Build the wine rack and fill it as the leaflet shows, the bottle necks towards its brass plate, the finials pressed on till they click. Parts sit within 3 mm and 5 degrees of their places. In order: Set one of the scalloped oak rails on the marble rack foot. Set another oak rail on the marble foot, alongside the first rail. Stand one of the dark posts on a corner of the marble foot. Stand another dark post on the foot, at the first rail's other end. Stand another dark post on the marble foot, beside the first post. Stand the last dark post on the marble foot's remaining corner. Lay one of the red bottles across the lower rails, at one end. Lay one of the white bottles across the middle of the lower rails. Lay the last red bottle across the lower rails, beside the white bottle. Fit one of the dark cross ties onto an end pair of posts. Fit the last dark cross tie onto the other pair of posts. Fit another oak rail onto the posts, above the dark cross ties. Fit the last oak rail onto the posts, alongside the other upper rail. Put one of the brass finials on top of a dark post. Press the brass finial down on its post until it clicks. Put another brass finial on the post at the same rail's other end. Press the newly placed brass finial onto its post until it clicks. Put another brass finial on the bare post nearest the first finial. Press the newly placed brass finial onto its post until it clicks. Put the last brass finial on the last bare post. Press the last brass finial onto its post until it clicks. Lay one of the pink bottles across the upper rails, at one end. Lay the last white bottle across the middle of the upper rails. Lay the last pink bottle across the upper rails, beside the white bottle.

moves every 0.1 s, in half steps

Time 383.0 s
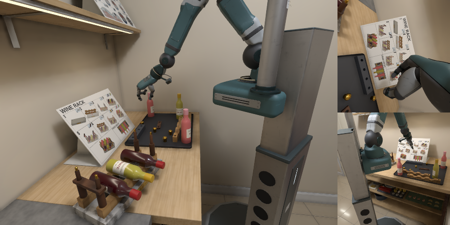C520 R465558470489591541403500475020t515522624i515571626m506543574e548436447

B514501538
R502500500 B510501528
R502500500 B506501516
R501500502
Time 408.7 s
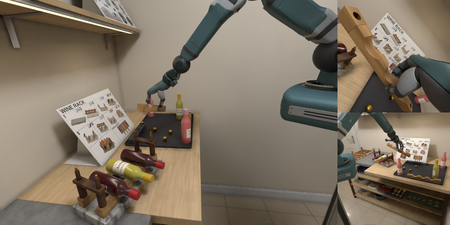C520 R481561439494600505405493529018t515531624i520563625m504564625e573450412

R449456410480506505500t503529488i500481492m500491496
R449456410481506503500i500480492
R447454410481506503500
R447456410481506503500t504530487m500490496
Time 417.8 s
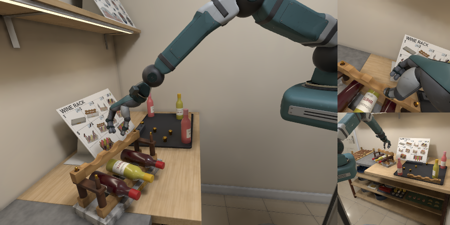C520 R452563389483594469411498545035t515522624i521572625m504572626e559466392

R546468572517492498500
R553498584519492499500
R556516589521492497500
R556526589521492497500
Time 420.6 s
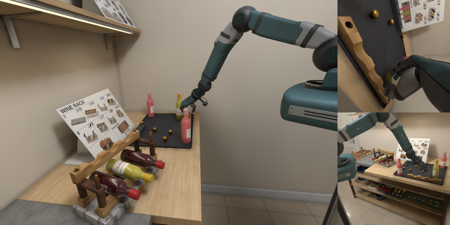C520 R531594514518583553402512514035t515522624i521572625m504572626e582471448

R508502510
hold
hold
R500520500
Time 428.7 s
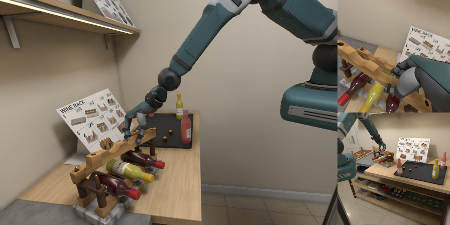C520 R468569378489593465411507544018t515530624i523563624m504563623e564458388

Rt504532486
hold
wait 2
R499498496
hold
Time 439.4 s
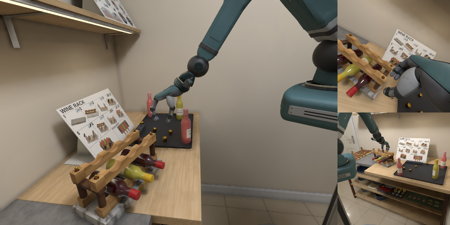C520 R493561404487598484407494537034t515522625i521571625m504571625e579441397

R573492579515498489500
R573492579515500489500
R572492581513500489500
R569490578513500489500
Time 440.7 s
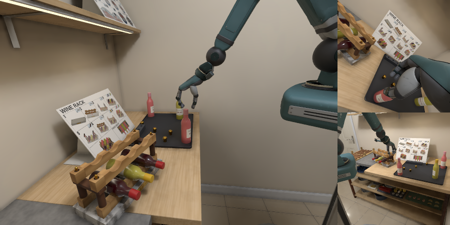C520 R520558431500600500407500537034t515522625i521571625m504571625e594433405

B502500504
B510500516
B521501532
R496502501 B531501548
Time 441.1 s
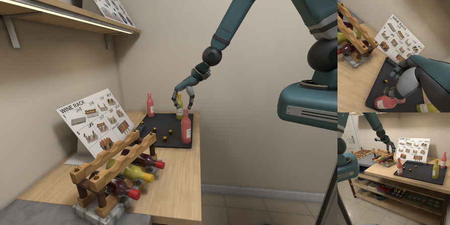C520 R513557427500600500405500531034t515522625i521571625m504571625e590433406

B539502560
R499500498 B544503568
B546503571
B544503567
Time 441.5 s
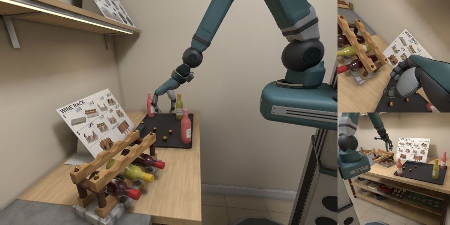C520 R492558413500600500401500512034t515522625i521571625m504571625e573433407

B540502562
B533502551
B523501536
R502498500 B512501518
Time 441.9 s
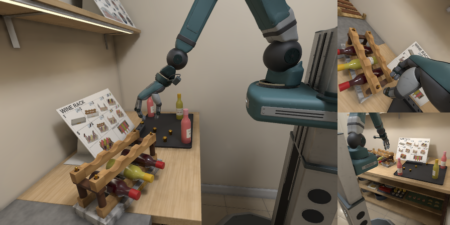C520 R479558401501600500400501499034t515522625i521571625m504571625e559433406

R503498503
hold
hold
hold
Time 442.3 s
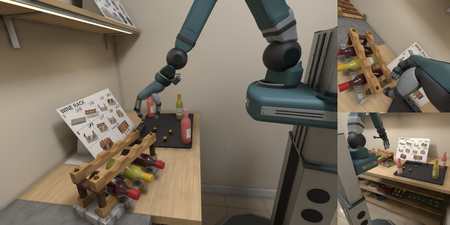C520 R479557401500600500400500499034t515522625i521571625m504571625e559433406

hold
hold
R508512527500506500500t500498500i500502500m500501500 B500500500
R515528553500512500500
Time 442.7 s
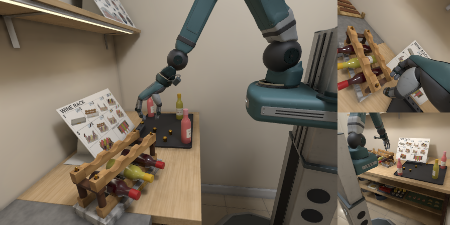C520 R481559405500600500400500502035t515522625i521572625m504572625e558433407

R519540577500518500500
R522546590500522500500
R525548597500524500500
R526548600500524500500
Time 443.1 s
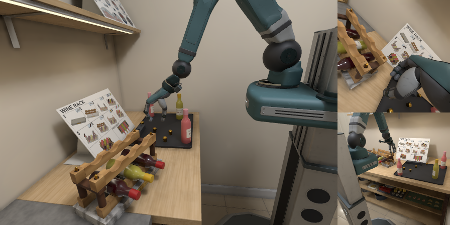C520 R485569422500600500402500517037t515521625i521573625m504572625e553436414

R526548600502524500500
R528548600502524500500
R527548602502524500500
R527550602500524500500
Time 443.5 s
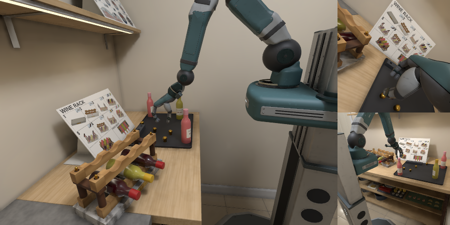C520 R491579442500600500406500534037t515520625i521573625m504572625e547442424

R527550602500524500500
R525548602502524500500
R526546598502524500500
R526544593502522500500
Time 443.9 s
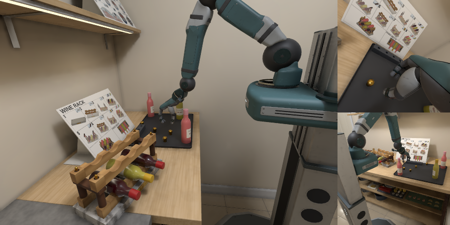C520 R496589462500600499413501550037t515520625i521573625m504572625e544451437

R521536578502518500500
R516526558502512500500
R510514532
R505504514500502500500
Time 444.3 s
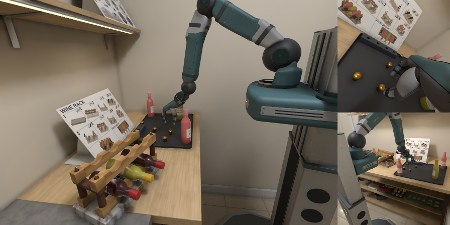C520 R499594472500600500417500556037t515520625i521573625m504572625e544456445

hold
R501500502500500500500
R502500500
hold
R500510500
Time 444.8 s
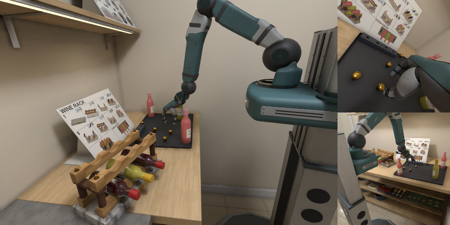C520 R499594472500600500418500557037t515520625i521573625m504572625e544456446

R502530500
R502546500
R500552500
R500548500
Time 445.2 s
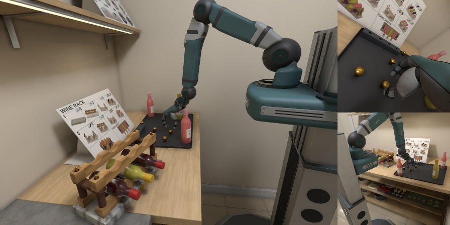C520 R499602472500600500418500557037t515520625i521573625m504572625e540463448

R500538500
R500524500
hold
hold
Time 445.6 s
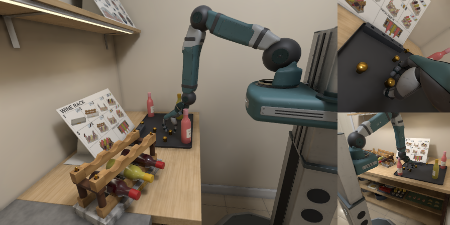C520 R499608472500600500418500557037t515520625i521573625m504572625e538468450

hold
Rt500513500i500489500m500488500
hold
Rt500507500i500490500m500494500
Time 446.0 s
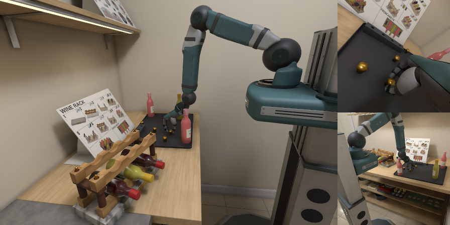C520 R499608472500600500418500557019t515530625i521565626m504563626e538468450

Rt500501500m500497500
Rt501508498i500496499m500497499
Rt502515495i500493497m500495498
hold
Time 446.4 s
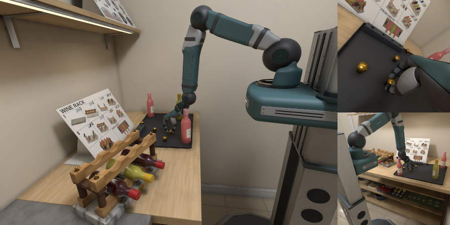C520 R499608472500600500418500557017t515531624i521564625m504562626e538468450

Rt501513496i500492498m500495498
Rt501513497i499491498
Rt501514496m501494498
Ri499490497
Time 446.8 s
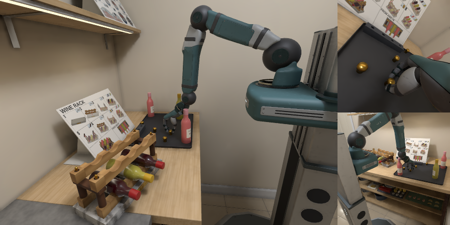C520 R499608472500600500418500557017t515531624i521563626m504562625e538468450

hold
Ri500491497
R500484500
R500456500
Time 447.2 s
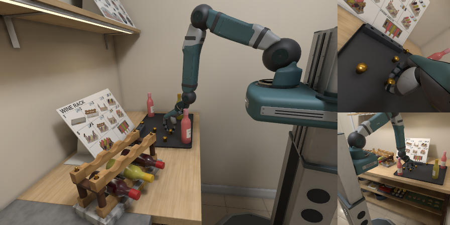C520 R499606472500600500418500557016t515531624i521563625m504562626e538467450

R500428500
R500412500
R499404498
R494398490500498500500t501517495i499489497m500493498
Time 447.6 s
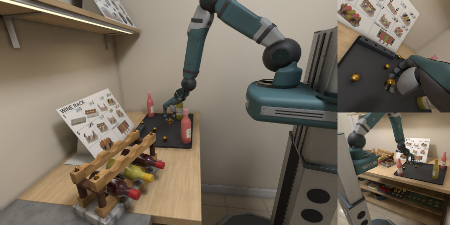C520 R499587471500600500417500556016t515531624i522563625m504562626e546453444

R485400471500492500500
R470412447500484498500
R459434425500478498500t501516495i499490497m500494497
R449458408500476500500t501514496i499491497m500495497
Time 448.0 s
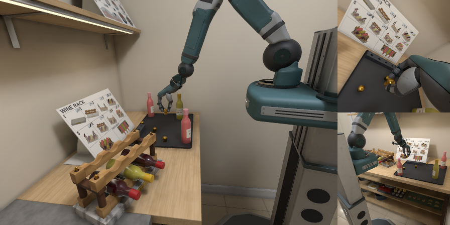C520 R492570460500600501411500546016t515531625i521563626m504561626e554440432

R445476399500474500500t500513497i499492498m501495498
R444484397500472500500t500512497
R443486394500472500500m501496498
R443486392500474500500i500493497
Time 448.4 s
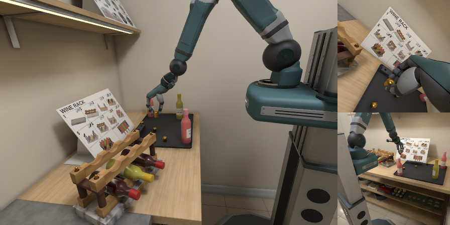C520 R481567439500600501404500527017t515531625i521563626m504562626e553438422

R443486392500474500500t500510497i500494498m500496498
R443486392500474500500m500496499
R443486392500474500500t501512497i500493498
R444486390500476500500t501514496i499491497m500494498
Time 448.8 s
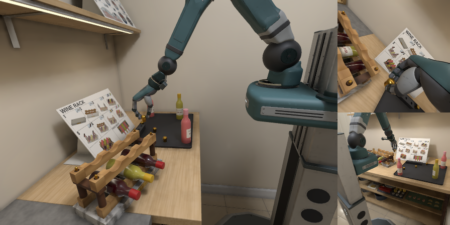C520 R469563418500600502400500509017t515531625i521563625m504562626e549439414

R444486390500478502500t501515496
R445486393500478502500t501514496
R445486393500478500500
R445484393500480500500
